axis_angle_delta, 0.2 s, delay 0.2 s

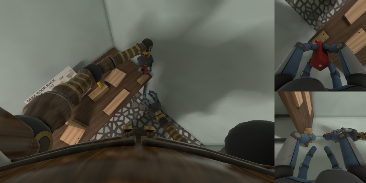R 520 -84 116, 89 45 0, 32 -63 70, 50, tips 0 -35 179, 35 0 179, 0 35 179, -34 0 178. L 722 -51 222, 1 1 -100, -76 65 -1, 34, tips 0 26 179, 26 0 178, 0 -28 179, -28 -1 179. Base. Camera 97 0 1080, 42 1 -91, 2 -100 0

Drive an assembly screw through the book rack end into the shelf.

right position: 0.0 0.0 0.0; rotation: -1.00 0.05 -0.08 0.1; gripper: 5.0; thumb: 0.0 0.0 0.0; index: 0.0 0.0 0.0; middle: 0.0 0.0 0.0; ring: 0.0 0.0 0.0
left position: -0.2 -0.1 0.1; rotation: 0.00 -0.87 -0.50 0.1; gripper: 2.0; thumb: -0.2 -3.5 -2.3; index: -4.4 0.1 -3.2; middle: -0.1 5.1 -3.9; ring: 5.0 0.1 -3.9
base: 0.0 0.0 0.0
